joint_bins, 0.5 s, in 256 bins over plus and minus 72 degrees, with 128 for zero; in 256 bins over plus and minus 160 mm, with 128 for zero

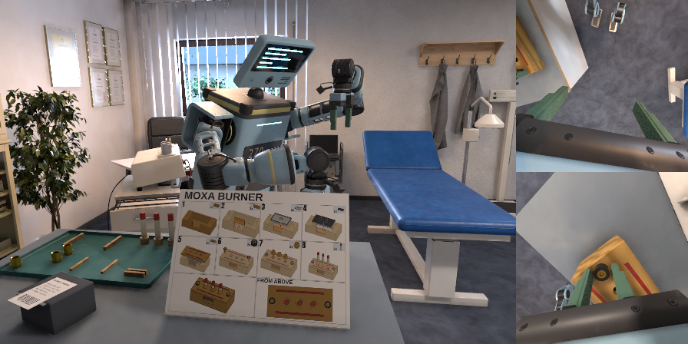R joints 83 45 -64 91 -107 99 36, 523 -291 99, 0 0 -100, 9 -100 0, 33. L joints 121 18 -69 91 105 -114 79, 428 60 373, 0 0 -100, 0 100 0, 110. Torso joints 477. Base. Camera 1073 -1267 512, -61 77 -21, 79 62 -1

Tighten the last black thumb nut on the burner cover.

132 130 122 128 132 124 31 76 128 128 128 128 128 128 128 255 128 128 128 128
